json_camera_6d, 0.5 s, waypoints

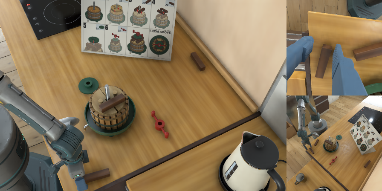R -226 275 1187, -1 57 82, -29 -79 54, 46. Base. Camera 1166, 1 -58 -81
{"arm": {"position": [-0.226, 0.275, 1.187], "rotation": [-0.956, 0.234, -0.178, -0.294, -0.788, 0.541], "gripper": 0.046}, "base": [0.000, 0.000, 0.000]}

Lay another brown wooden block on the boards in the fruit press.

{"arm": {"position": [-0.226, 0.291, 1.203], "rotation": [-0.956, 0.235, -0.177, -0.294, -0.787, 0.543], "gripper": 0.046}, "base": [0.000, 0.000, 0.000]}
